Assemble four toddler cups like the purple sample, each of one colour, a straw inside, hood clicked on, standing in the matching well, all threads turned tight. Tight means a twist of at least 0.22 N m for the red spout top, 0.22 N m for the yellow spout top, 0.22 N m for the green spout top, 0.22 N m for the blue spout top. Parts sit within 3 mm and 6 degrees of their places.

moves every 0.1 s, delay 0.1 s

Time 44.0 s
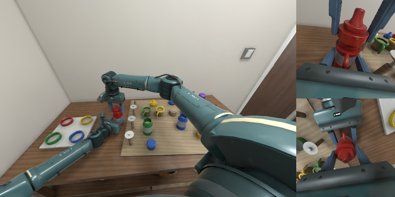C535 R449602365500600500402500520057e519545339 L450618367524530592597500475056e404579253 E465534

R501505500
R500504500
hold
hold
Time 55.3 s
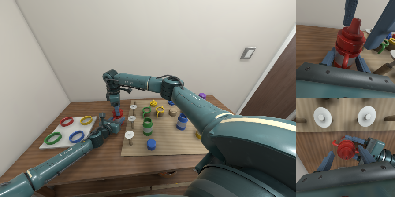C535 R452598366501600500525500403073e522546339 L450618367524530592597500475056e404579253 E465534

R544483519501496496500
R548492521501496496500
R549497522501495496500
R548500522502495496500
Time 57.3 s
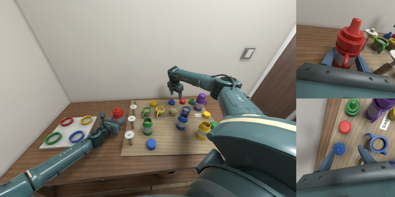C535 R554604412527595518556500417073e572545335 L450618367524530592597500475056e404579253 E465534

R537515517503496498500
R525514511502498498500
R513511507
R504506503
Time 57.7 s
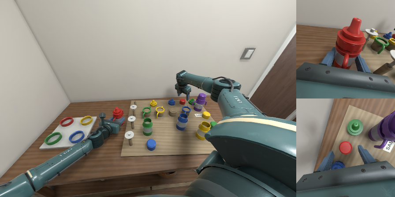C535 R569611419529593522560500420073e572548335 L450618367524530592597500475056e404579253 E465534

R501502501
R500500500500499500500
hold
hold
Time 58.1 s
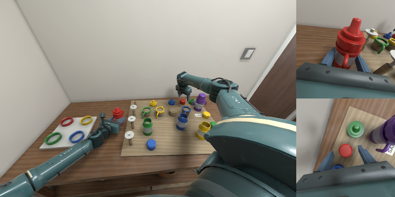C535 R571612419529593523561500421073e571548335 L450618367524530592597500475056e404579253 E465534

R498506501
R498512502
R498517502
R500519501
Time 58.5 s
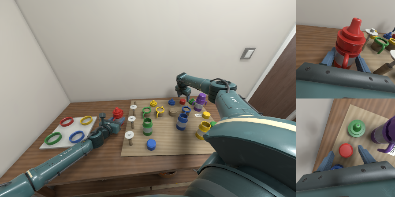C535 R570615420529593523561500421073e570549335 L450618367524530592597500475056e405579253 E465534

R500516500
R500511500
R500505500
hold
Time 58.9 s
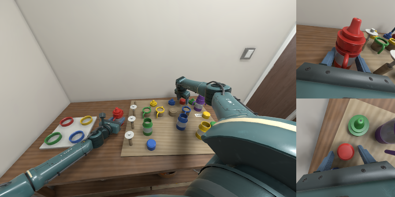C535 R570621420529593523561500421073e567553336 L450618367524530592597500475056e404579253 E465534

hold
hold
R500500500500500500471
hold
hold
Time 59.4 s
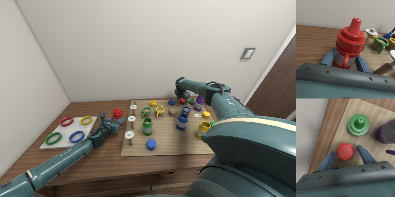C535 R570622420529593523561500421068e567553336 L450618367524530592597500475056e404579253 E465534

hold
hold
hold
R500495500
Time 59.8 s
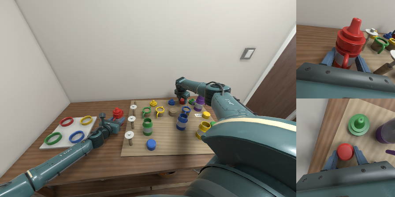C535 R570622420529593523561500421048e567553336 L450618367524530592597500475056e404579253 E465534

R499486499500500500495
R493475497
R483466493
R473463488
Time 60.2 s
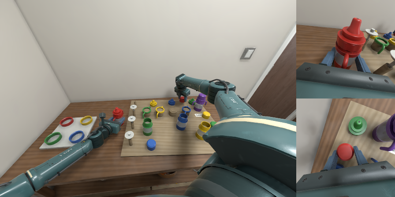C535 R568614419529593523561500421048e569550335 L450618367524530592597500475056e404579253 E465534

R466466484
R461472482
R457476481
R456480481
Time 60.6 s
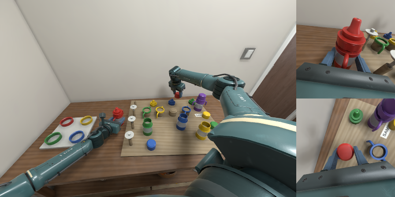C535 R552600412529593523561500421048e573544334 L450618367524530592597500475056e404579253 E465534

R455482481
R454484480
R454485479e484492506 Le499500500
R454487479
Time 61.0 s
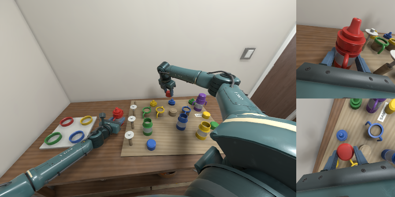C535 R533592403529593523561500421048e569542336 L450618367524530592597500475056e405579253 E465534

R454488479
R454489479
R453490479
R453491479
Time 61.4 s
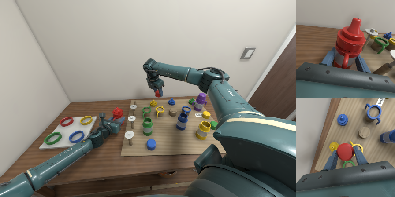C535 R513587394530593523561500421048e560539339 L450618367524530592597500475056e404579253 E465534

R453491479500499500500
R453491479
R453492479
R453494479e462490500
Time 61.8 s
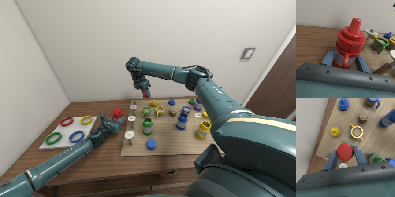C535 R492583385530593524562500421048e546538341 L450618367524530592597500475056e404579253 E465534

R453495478e462484497
R453496478
R452498478e459492492
R453502479e456493490
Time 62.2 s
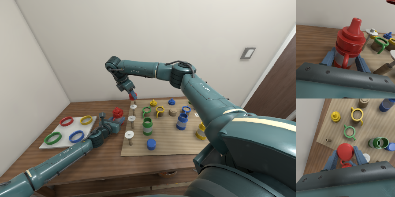C535 R471581376530593523562500421048e529533340 L450617367524530592597500475056e404578253 E465534

R453506479e456498487
R459515481
R468526485
R480528491
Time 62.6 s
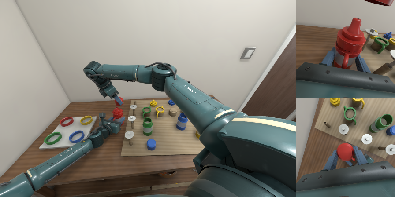C535 R453585367530593523562500421048e510533335 L450618367524530592597500475056e404579253 E465534

R491522497
R498512500
R501505500
R501501500
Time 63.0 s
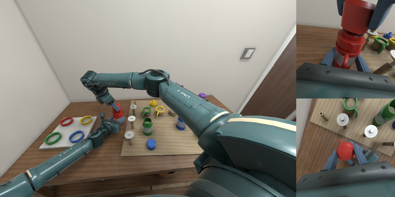C535 R449593365529593524562500421048e505538333 L450618367524530592597500475056e404579253 E465534

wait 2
R500501500
R500502499
R500503499
R500504499
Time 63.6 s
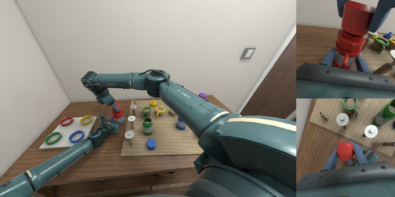C535 R449594365529593523562500421049e505538333 L450618367524530592597500475056e404579253 E465534

R500504500
R500504500
R500505500
R500506499
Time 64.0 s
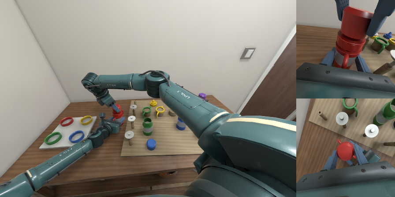C535 R449595365529593524562501421049e505539333 L450618367524530592597500475056e404579253 E465534

R500504499499500500500
hold
hold
R500501500500500500490
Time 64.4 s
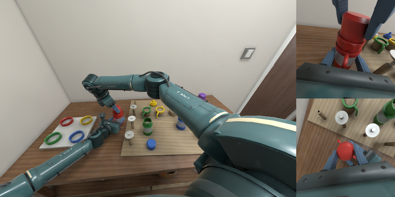C535 R449597365529593524562501421049e505540333 L450618367524530592597500475056e404579252 E465534

hold
R500503499
R500505499
R500508499
R500510500
R501512500
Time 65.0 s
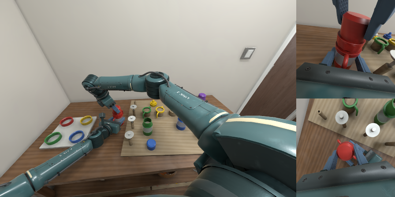C535 R449597366529593524562501421049e505540333 L450618367524530592597499475056e404579253 E465534

R501515499
R501516499
R501518499
R500517500
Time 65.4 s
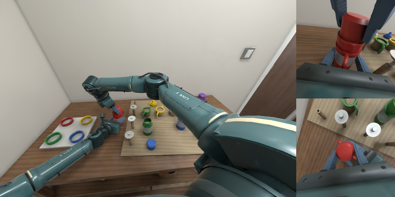C535 R449599366530592524562501421049e504541333 L450618367524530592597500475056e404579253 E465534

R501517500
R501517500
R500501501500500500500 L500501501500500500500
R500501500499500500500
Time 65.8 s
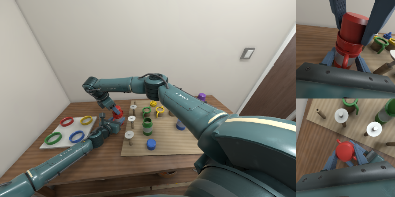C535 R449600366530592524562501421049e504541333 L450618368524530592597499475056e404579253 E465534

hold
hold
hold
R500501500
R500501499499500500523
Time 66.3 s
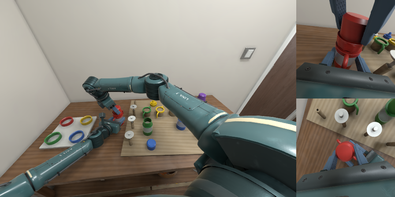C535 R449600365530592524562500421049e504541333 L450618367524530592597499475056e404579253 E465534

R501501499
R501500499
L500501500
R500499501
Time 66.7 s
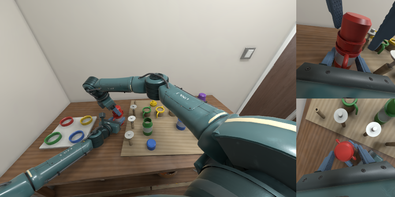C535 R449600365530593523562500421072e505541333 L450618367524530592597499475056e404579253 E465534

R500492501
R501483500
R507468499499497501500
R514457498499494501500
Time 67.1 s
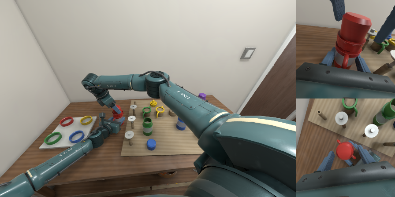C535 R450594365530593523562500422072e505539333 L450618367524530592597499475056e405579253 E465534

R526457496498491502500 L497494501
R536465493497487502500e550475513 L493486504500499501500
R544478492497484503500e560478511 L479479511500496501500
R548489490496482503500 L463478516500493500500
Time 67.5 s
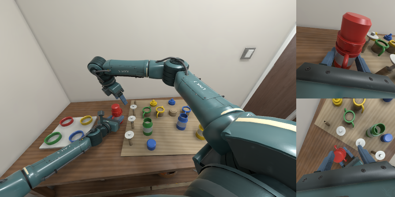C535 R462578363522594525574500433072e521529338 L448614368523531592597500476056e403576253 E465534

R550499490496481502500 L450482515500491500500
R550504490496481502500 L446486510500491500500
R551507489495482501500 L444489504501491500500
R550508489495482501500 L444490499501491500500
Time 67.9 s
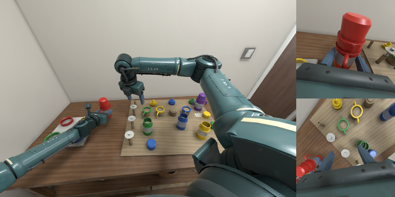C535 R484577358512596525590500456072e548527340 L426607374510531595599500489056e399568254 E465534

R550508490495482501500 L443492494500490500500
R550508490495482501500 L443493491500490500500
R550508489495482500500 L444494490500491500500
R550508489496482500500 L444495489500491500500
